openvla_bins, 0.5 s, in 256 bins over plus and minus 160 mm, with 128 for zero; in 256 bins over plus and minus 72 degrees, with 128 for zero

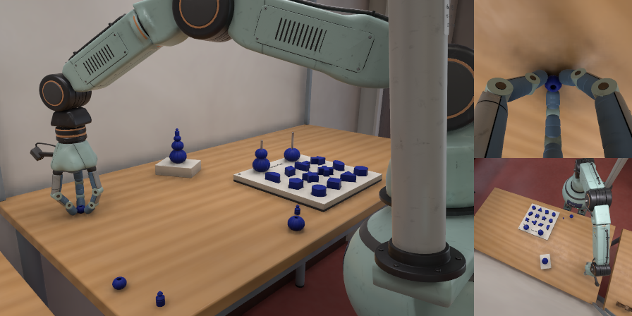R -345 106 859, 0 96 28, 67 -21 72, 18, tips 0 -16 147, 14 8 148, -16 9 148. Base. Camera 365, 0 -96 -29

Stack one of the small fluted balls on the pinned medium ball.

135 91 121 128 128 128 2 128 133 125 121 124 124 135 124 124 128 128 128
